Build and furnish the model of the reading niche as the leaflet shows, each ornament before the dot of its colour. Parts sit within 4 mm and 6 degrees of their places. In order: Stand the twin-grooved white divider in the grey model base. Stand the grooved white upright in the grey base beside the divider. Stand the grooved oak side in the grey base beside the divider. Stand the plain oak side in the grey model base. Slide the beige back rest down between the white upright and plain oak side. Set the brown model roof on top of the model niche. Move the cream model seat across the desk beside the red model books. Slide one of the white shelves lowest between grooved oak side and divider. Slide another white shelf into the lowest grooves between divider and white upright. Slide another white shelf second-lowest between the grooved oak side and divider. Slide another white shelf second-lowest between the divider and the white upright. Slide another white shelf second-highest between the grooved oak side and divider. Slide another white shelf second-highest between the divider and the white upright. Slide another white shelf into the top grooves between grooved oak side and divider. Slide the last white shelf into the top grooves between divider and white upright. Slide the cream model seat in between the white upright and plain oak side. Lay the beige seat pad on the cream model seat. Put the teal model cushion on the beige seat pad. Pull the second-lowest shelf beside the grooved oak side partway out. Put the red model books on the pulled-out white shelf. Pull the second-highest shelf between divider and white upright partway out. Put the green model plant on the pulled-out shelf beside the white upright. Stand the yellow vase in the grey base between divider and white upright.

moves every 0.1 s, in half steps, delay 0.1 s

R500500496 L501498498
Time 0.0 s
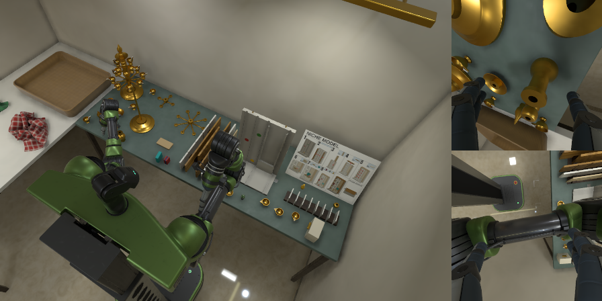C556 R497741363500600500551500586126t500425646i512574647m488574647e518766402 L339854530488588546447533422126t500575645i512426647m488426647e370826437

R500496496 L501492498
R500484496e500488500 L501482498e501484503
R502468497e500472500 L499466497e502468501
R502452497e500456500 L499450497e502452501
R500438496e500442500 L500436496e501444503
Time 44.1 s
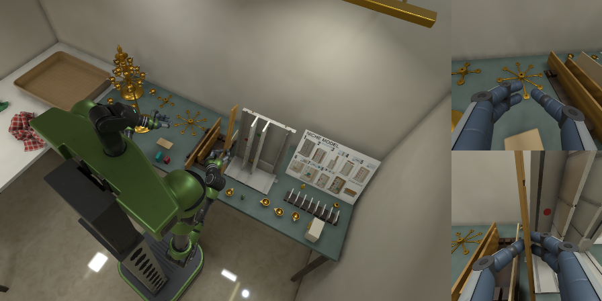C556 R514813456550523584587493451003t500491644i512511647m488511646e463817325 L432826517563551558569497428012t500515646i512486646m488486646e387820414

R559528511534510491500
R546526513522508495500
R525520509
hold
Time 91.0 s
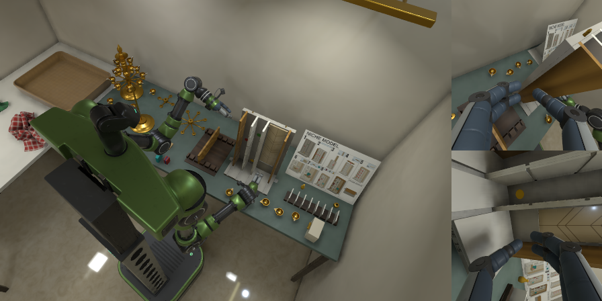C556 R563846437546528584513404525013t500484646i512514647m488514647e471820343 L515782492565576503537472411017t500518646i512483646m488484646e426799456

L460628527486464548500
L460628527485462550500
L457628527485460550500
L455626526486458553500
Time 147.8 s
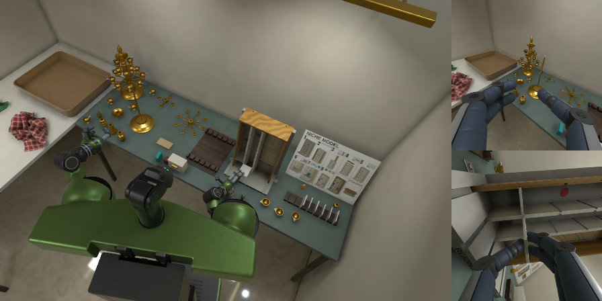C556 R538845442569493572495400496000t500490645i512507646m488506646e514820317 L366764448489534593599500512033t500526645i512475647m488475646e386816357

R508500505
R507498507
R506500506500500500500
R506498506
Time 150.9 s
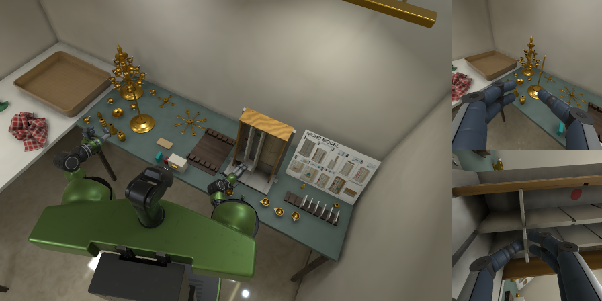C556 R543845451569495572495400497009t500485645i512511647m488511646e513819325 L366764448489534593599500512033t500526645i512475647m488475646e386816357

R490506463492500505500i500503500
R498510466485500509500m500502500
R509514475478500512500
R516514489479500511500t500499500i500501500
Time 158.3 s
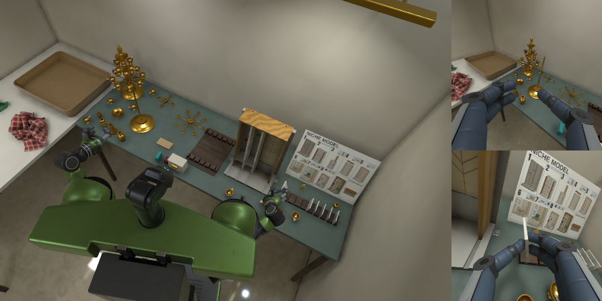C556 R588836413563538567575449458000t500491644i512508646m488507646e504819312 L366764448489534593599500512033t500526645i512475647m488475646e386816357

R373450515471496451500
R374458520477494450500
R374466532481492448500
R378476544485490446500
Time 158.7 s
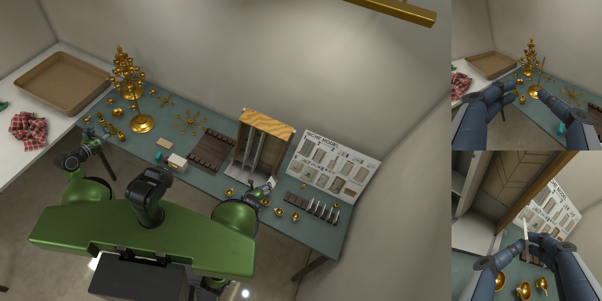C556 R565827417573529562556422472000t500491644i512508646m488507646e505817298 L366764448489534593599500512033t500526645i512475647m488475646e386816357

R378484556486488444500
R381488565487488445500
R383492571487488445500
R387494575486488447500
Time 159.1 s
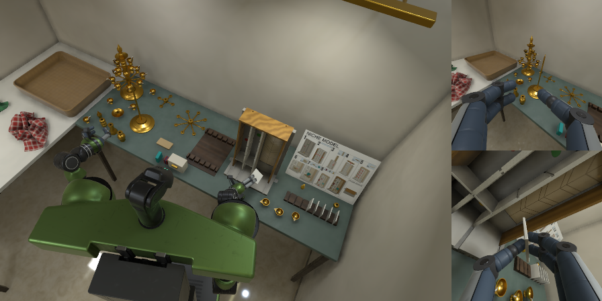C556 R548825425575513565533408480000t500491644i512508646m488507646e513817299 L366764448489534593599500512033t500526645i512475647m488475646e386816357

R388498576486488447500
R397498577486488451500
R410500576487490457500
R436498568489492465500
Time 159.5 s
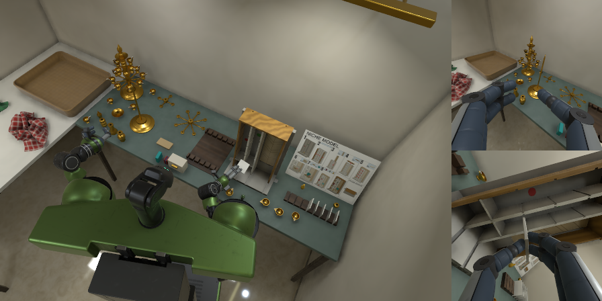C556 R528824440571495570503401490000t500491644i512508646m488507646e514820317 L366764448489535593599500512033t500526645i512475647m488475646e386816357

R467500557493494477500
R491498541t500520490i500483492m500482491
R503500525498498496500
R506498513
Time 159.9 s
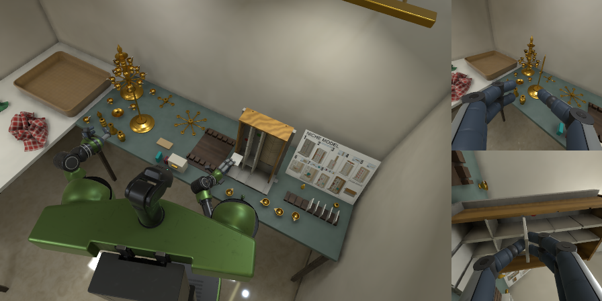C556 R524824448569490572492401493000t500491644i512508646m488507646e511819325 L366764448489535593599500512033t500526645i512475647m488475646e386816357

hold
R503498502
hold
hold
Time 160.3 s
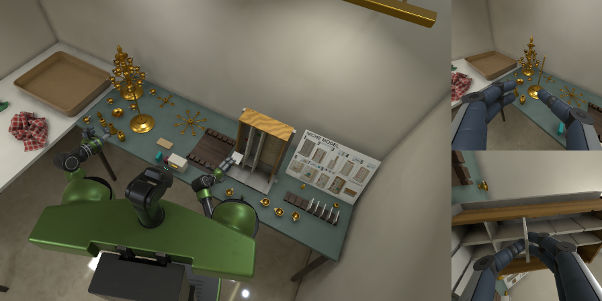C556 R524824449569490572493401493000t500491644i512508646m488507646e511819326 L366764448489534593599500512033t500526645i512475647m488475646e386816357

hold
hold
hold
R502500497
R503500495
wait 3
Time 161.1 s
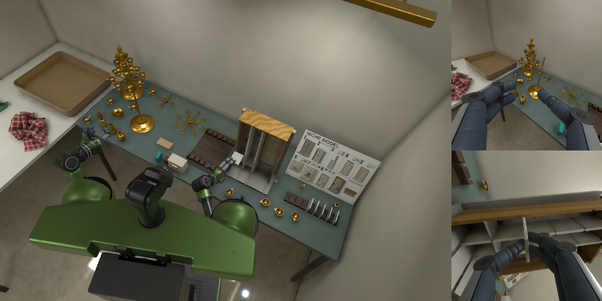C556 R524824449569490572493400493000t500491644i512508646m488507646e511819326 L366764448489534593599500512033t500526645i512475647m488475646e386816357

R506496501497500501500
R511496505494500501500
R514496508
R511498509496500502500
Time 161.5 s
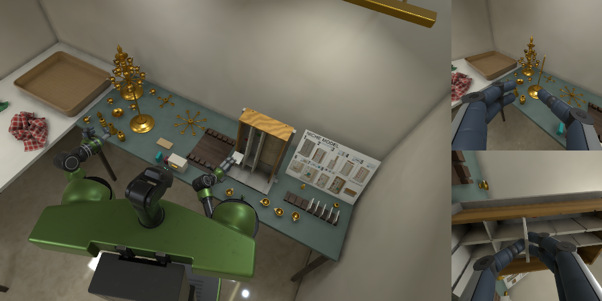C556 R525824450569492572493400495000t500491644i512508646m488507646e511819326 L366764448489534593599500512033t500526645i512475647m488475646e386816357

R509498508
R507498507
hold
R503498502
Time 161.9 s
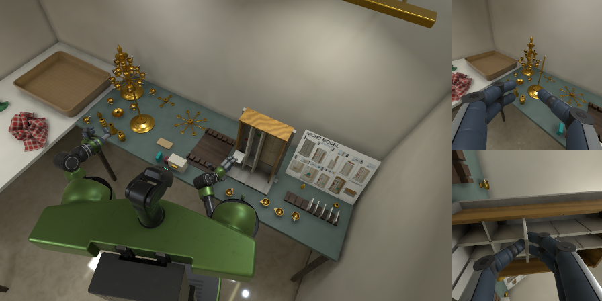C556 R526824451569493572494400496000t500491644i512508646m488507646e511819328 L366764448489534593599500512033t500526645i512475647m488475646e386816357

Rm500481490
hold
hold
R509500513
R516500527501502498500
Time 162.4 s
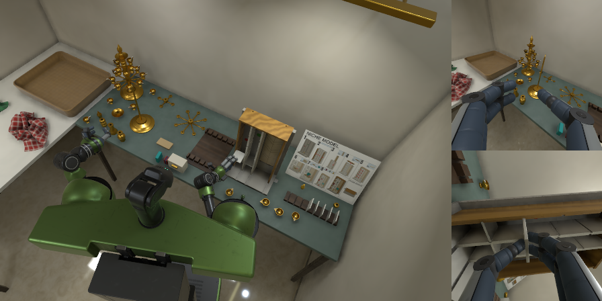C556 R527824452569493572494400496000t500491644i512508646m488507646e511819328 L366764448489534593599500512033t500526645i512475647m488475646e386816357

R522500540501504498500
R523500543
R518498532
R512500519500502500500
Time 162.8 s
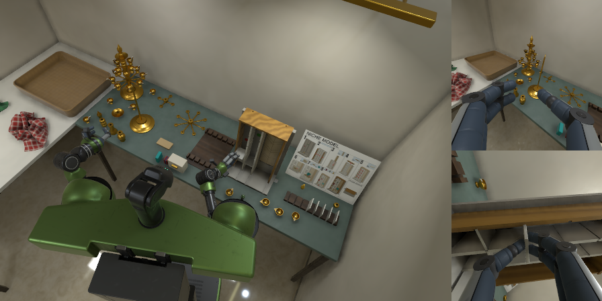C556 R530824458570492571493400496000t500491644i512508646m488507646e510819333 L366764448489535593599500512033t500526645i512475647m488475646e386816357

R507500507
R503498502
hold
hold
hold
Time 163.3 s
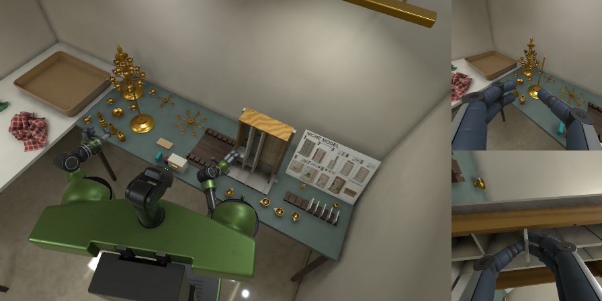C556 R531824460570492571493400496000t500491644i512508646m488507646e510818336 L366764448489534593599500512033t500526645i512475647m488475646e386816357

Rt500510495i500491496m500490495
Rt500501500i500499500m500499500
R500500496t500498500i500501500m500501500
R499500494t500498500i500503500m500503500
Rt500497500i500504500m500504500
R498498492
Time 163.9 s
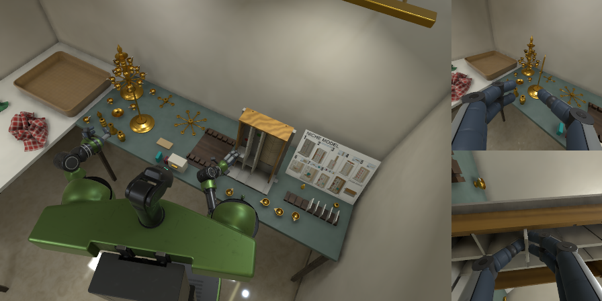C556 R531824460570492571493400496003t500489645i512509646m488509647e510818336 L366764448489534593599500512033t500526645i512475647m488475646e386816357

R491500480t500498500m500502500
R488502466i500502500m500503500
R497514460t500498500
R512522465
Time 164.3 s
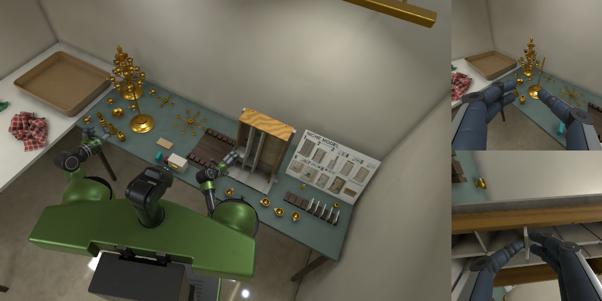C556 R529825457570492571493400496009t500486645i512513646m488512647e510819332 L366764448489534593599500512033t500526645i512475647m488475646e386816357

R522520488500500500500i500501500
R524514510m500501500
R522506528
R520502532
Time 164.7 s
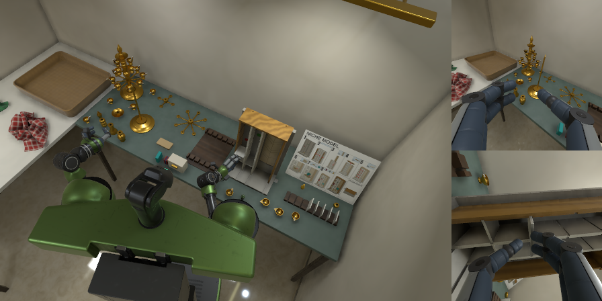C556 R532828455570492571493400496013t500485645i512516647m488514647e511819332 L366764448489534593599500512033t500526645i512475647m488475646e386816357

R517500525
R512500515
R507500507
R505500503i500496499
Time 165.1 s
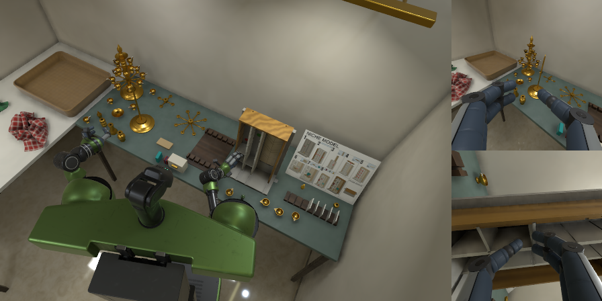C556 R534828459570492571493400496014t500485645i512517647m488514647e510818335 L366764448489534593599500512033t500526645i512475647m488475646e386816357

hold
hold
Ri500495499
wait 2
R493500481i500494499
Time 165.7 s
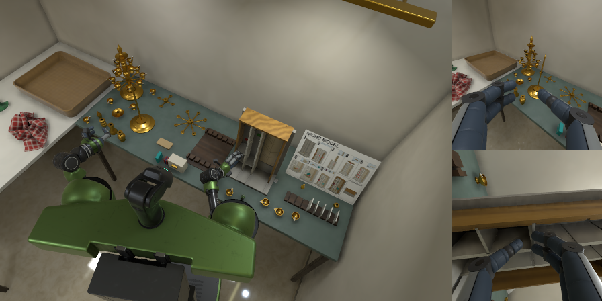C556 R534828460570492571493400496013t500485645i512516647m488514647e510818335 L366764448489534593599500512033t500526645i512475647m488475646e386816357

R489502460501500503500
R512508439505500515500
R546510427511500528500i500500499
R586516426516500543500i500503501
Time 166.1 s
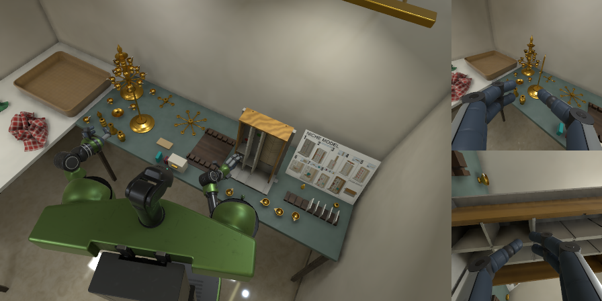C556 R535829454570494571497400495011t500485645i512511646m488514647e512819327 L366764449489535593599500512033t500526645i512475647m488475646e386816357

R611520432519500549500
R623524435521500553500
R626526435523500554500i500501500
R623526431525500554500
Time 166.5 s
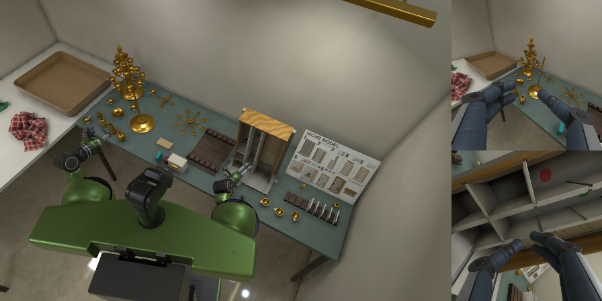C556 R552833443570507571524404486012t500485645i512514647m488514647e513819314 L366764448489534593599500512033t500526645i512475647m488475646e386816357

R621524427527500555500
R620524422527502555500
R619524419528502553500
R618524418528502553500
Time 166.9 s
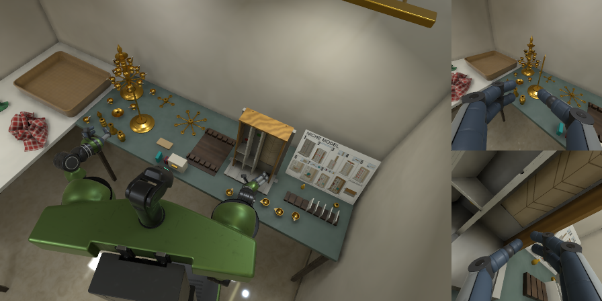C556 R572838431566519573552419473012t500485645i512514647m488514647e507819308 L366764448489534593599500512033t500526645i512475647m488475646e386816357

R616524420529502551500
R616524420532502551500
R616524417533504549500
R615524414533504549500
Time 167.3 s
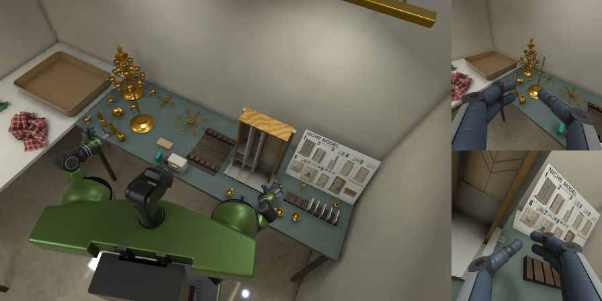C556 R591843419560526576573443462012t500485645i512514647m488514647e506819314 L366764448489534593599500512033t500526645i512475647m488475646e386816357

R613524410533502549500
R609528408533502549500
R605534403535502550500
R601538403534502552500
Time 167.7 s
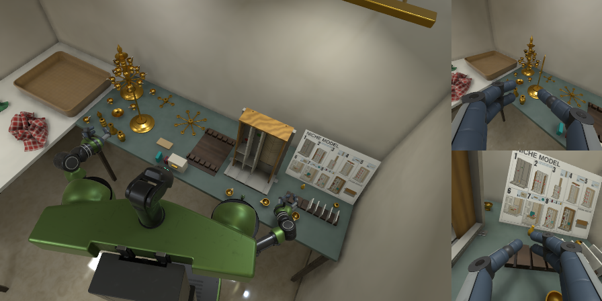C556 R609847404553527580584474453012t500485645i512514647m488514647e517820321 L366764448489534593599500512033t500526645i512475647m488475646e386816357

R596542407533502549500
R585540440527502540500
R575536478520502529500
R555528513
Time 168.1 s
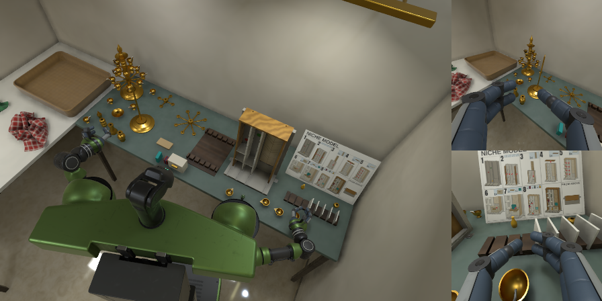C556 R623854392547526584587503451012t500485645i512514647m488514647e530818323 L366764448489534593599500512033t500526645i512475647m488475646e386816357

R538518531
R520510529501500503500
R509504520
R506500509
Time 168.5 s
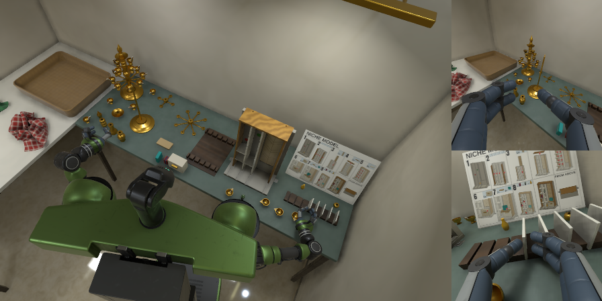C556 R631858396545525585586511451012t500485645i512514646m488514647e542815325 L367764448489534593599500512033t500526645i512475647m488475646e386816357

R502500504
hold
hold
R500500500i500501501
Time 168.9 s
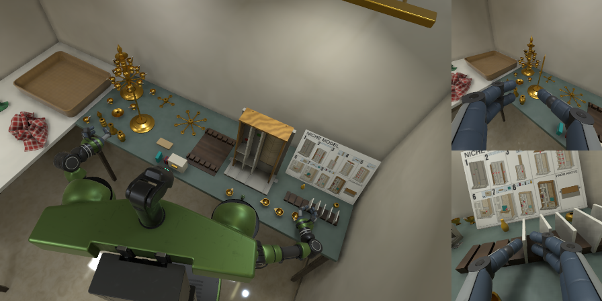C556 R632858397545526585586511451012t500485645i512514646m488514647e542815325 L366764448489534593599500512033t500526645i512475647m488475646e386816357

Ri500502501
hold
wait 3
R498498499
hold
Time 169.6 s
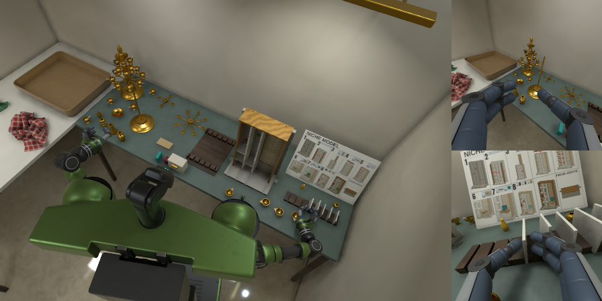C556 R632858397545526585586511451013t500485645i512515647m488514647e542815325 L366764448489534593599500512033t500526645i512475647m488475646e386816357

Ri500501500
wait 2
Rt500504501i500495500m500495500
hold
Rt500504500i500494500m500495500
Rt500503500i500494500m500494500
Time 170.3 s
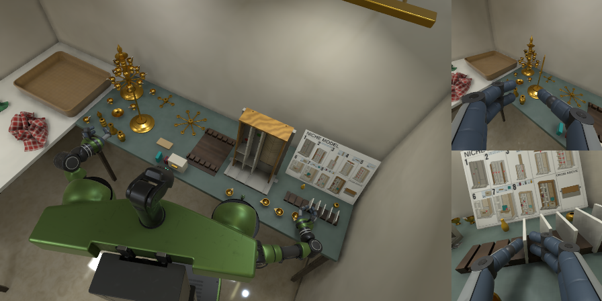C556 R631858397545526585586511451006t500488646i512511647m488510647e542815325 L366764448489534593599500512033t500526645i512475647m488475646e386816357

Rt500501500i500494500m500494500
Rt500502499i500499499m500499499
R498488496t500510496i500494497m500495497
R494470491t500519490i500488493m500489493
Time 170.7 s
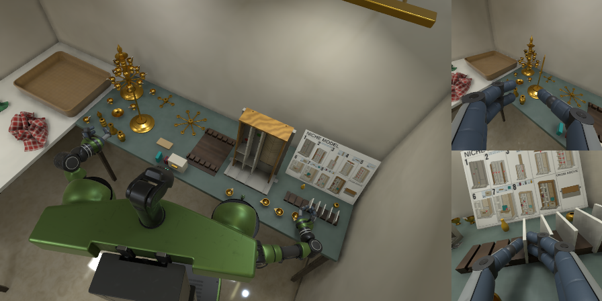C556 R631858397545526585586511451002t500489646i512508647m488507646e542815325 L366764448489534593599500512033t500526645i512475647m488475646e386816357

R481450488496500495500t500523487i500483491m500484492
R459438491488500485500m500484492
R431440509478500472500t500520489m500483492
R404452532467500458500i500483491
